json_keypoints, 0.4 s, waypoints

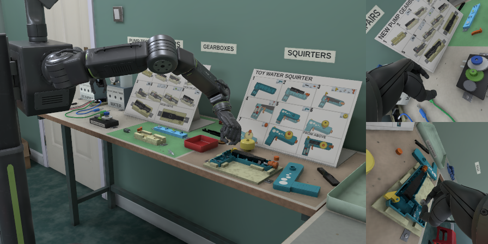R 538 -458 867, -31 -5 -95, 16 -99 0, 1, tips 15 28 90, 16 46 91, 5 37 54, -9 35 48, -18 34 44. L 395 337 937, 0 0 -100, -97 25 0, 20, tips 13 -17 104, 13 -62 105, 5 -37 62, -8 -34 55, -18 -33 50. Base. Camera -288 -1392 1323, 54 79 -29, 83 -56 -1
{"right": {"points": [575.0, -452.6, 981.0, 536.6, -447.7, 866.9, 539.9, -468.6, 866.9], "thumb": [15.2, 28.1, 90.5], "index": [16.2, 46.4, 91.4], "middle": [5.2, 37.4, 54.0], "ring": [-8.8, 35.0, 48.1], "little": [-18.0, 34.3, 44.0]}, "left": {"points": [395.4, 337.2, 1057.1, 375.8, 342.5, 937.1, 414.5, 332.4, 937.0], "thumb": [12.8, -16.7, 104.2], "index": [13.1, -62.0, 105.3], "middle": [5.3, -36.6, 62.4], "ring": [-8.4, -33.5, 55.4], "little": [-17.6, -33.1, 49.7]}, "base": [0.0, 0.0, 0.000]}

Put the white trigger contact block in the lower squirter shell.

{"right": {"points": [575.4, -457.9, 953.7, 537.4, -453.8, 839.6, 540.6, -474.0, 839.6], "thumb": [15.1, 31.9, 88.5], "index": [16.8, 42.0, 88.8], "middle": [5.2, 36.9, 54.6], "ring": [-8.6, 34.9, 48.3], "little": [-17.2, 33.7, 44.7]}, "left": {"points": [395.4, 336.9, 1057.1, 375.8, 342.4, 937.2, 414.5, 332.3, 937.1], "thumb": [12.9, -17.1, 104.2], "index": [13.1, -61.2, 105.3], "middle": [5.3, -36.6, 62.5], "little": [-18.2, -33.2, 49.0]}, "base": [0.0, -0.1, 0.000]}
